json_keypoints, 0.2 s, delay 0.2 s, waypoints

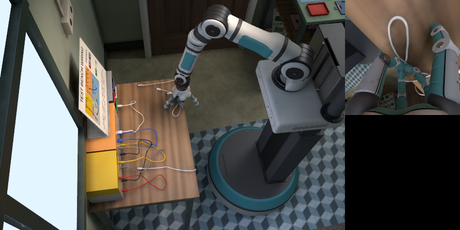R 486 -189 787, 2 0 -100, 2 -100 0, 0, tips 0 -5 134, 89 -30 144, 6 5 136, -6 4 132, -89 -29 145. Base. Camera 628 781 2360, -5 -49 -87, -99 11 0
{"arm": {"points": [483.9, -190.1, 907.1, 486.1, -179.5, 787.1, 486.4, -199.5, 787.0], "thumb": [0.0, -5.1, 134.1], "index": [89.4, -29.6, 144.4], "middle": [6.2, 5.2, 135.7], "ring": [-5.9, 4.2, 131.7], "little": [-88.7, -29.2, 145.3]}, "base": [0.0, 0.0, 0.000]}

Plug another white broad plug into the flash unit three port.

{"arm": {"points": [488.4, -189.6, 919.8, 487.0, -179.3, 799.8, 487.6, -200.2, 799.8], "thumb": [0.0, 8.2, 120.9], "index": [88.8, -28.8, 145.0], "middle": [-5.4, -7.2, 122.9], "ring": [2.4, -3.2, 122.6], "little": [-88.6, -29.2, 145.3]}, "base": [0.2, 0.0, -0.001]}
